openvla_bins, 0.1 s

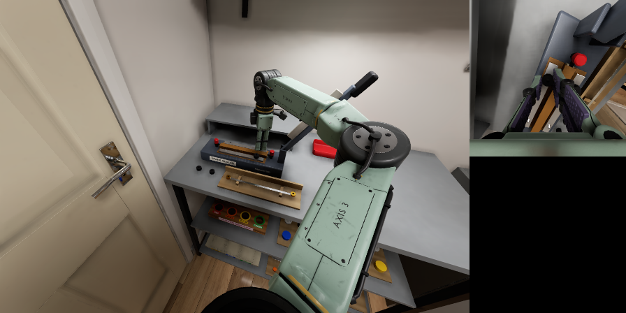R 105 -51 708, 0 77 64, 5 64 -77, 20. Base. Head 13 40. Camera 507, 0 -77 -64

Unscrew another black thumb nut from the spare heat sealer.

128 128 128 128 96 101 0 128 128 128 128 128
